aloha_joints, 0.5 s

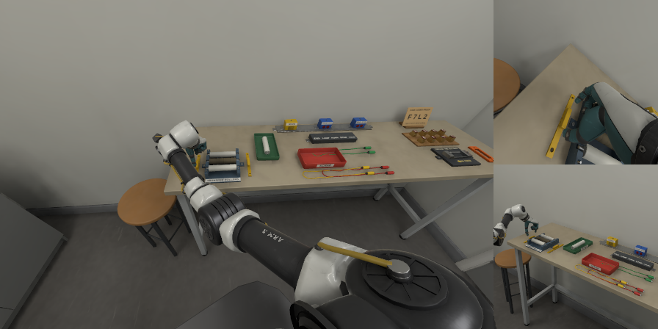R joints 55 -13 48 -28 -70 35, 702 -149 904, -1 0 -100, 91 -42 -1, 40, tips 15 9 124, 15 84 126, 6 44 74, -10 40 65, -21 39 59. Torso joints 336. Base. Head -30 42. Camera 87 -44 1440, 61 -37 -70, -50 -87 2
[0.957, -0.220, 0.840, -0.496, -1.227, 0.615, 0.42, 0.015, 0.009, 0.124, 0.015, 0.084, 0.126, 0.006, 0.044, 0.074, -0.010, 0.040, 0.065, -0.021, 0.039, 0.059, 0.336, 0.000, 0.000, 0.000, -0.522, 0.734]

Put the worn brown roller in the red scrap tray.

[0.947, -0.206, 0.933, -0.471, -1.295, 0.565, 0.22, 0.015, 0.021, 0.124, 0.015, 0.071, 0.126, 0.006, 0.044, 0.074, -0.010, 0.040, 0.065, -0.021, 0.039, 0.059, 0.336, 0.000, 0.000, 0.000, -0.522, 0.734]
